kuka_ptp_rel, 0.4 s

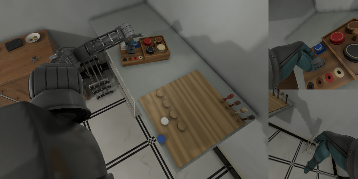R joints -54 54 47 131 58 -57 14, 367 -465 928, 0 0 -100, 100 0 0, 96, tips 15 -12 123, 21 106 124, 4 106 125, -13 107 122. L joints -25 51 30 97 28 -80 74, 361 690 847, 7 -12 -99, -12 -99 11, 15, tips 14 -30 124, 23 -59 125, 6 -61 125, -11 -43 55. Torso joints 358. Base. Head 72 64. Camera 179 59 1501, 14 42 -90, 95 -31 0

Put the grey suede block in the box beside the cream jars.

L: PTP_REL {A1 0.77, A2 -1.74, A3 2.71, A4 -3.24, A5 5.28, A6 2.71, A7 -3.71}
L: GRIP(0.3)
L: SET_thumb({thumb_x 1.8, thumb_y -0.2, thumb_z -0.1})
